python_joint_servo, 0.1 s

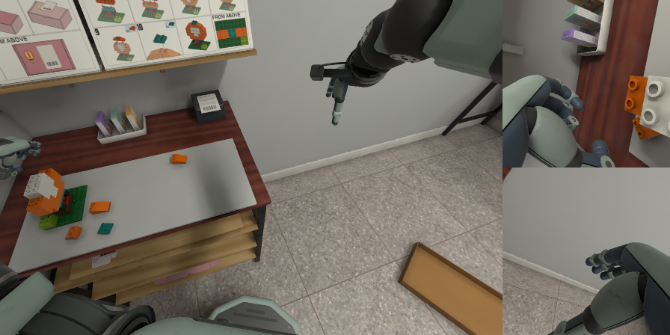R joints 153 14 41 96 46 -22 -11, 549 -116 1104, 0 0 -100, 100 0 0, 81, tips 13 -10 103, 18 89 104, 3 90 105, -11 90 102. L joints 152 46 -50 77 -23 -17 -57, 412 686 929, -1 32 -95, -100 0 2, 26, tips 13 -12 91, 13 -66 92, 5 -36 62, -8 -34 55. Torso joints 673. Base. Camera 127 12 1399, 60 8 -79, 14 -99 0
right.servo_j([2.679, 0.246, 0.722, 1.669, 0.810, -0.380, -0.194])
right.gripper.move(0.081)
right.move_thumb(0.013, -0.010, 0.103)
right.move_index(0.018, 0.089, 0.104)
right.move_middle(0.003, 0.090, 0.105)
right.move_ring(-0.011, 0.090, 0.102)
left.servo_j([2.657, 0.810, -0.864, 1.347, -0.393, -0.298, -1.003])
left.gripper.move(0.026)
left.move_thumb(0.013, -0.012, 0.091)
left.move_index(0.013, -0.066, 0.092)
left.move_middle(0.005, -0.036, 0.062)
left.move_ring(-0.008, -0.034, 0.055)
torso.move(0.673)
base.move(0.000, 0.000, 0.000)

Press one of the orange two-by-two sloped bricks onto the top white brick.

left.servo_j([2.525, 0.971, -0.782, 1.160, -0.551, -0.381, -1.195])
left.move_thumb(0.014, -0.012, 0.091)
left.move_index(0.013, -0.067, 0.091)
left.move_ring(-0.008, -0.033, 0.055)
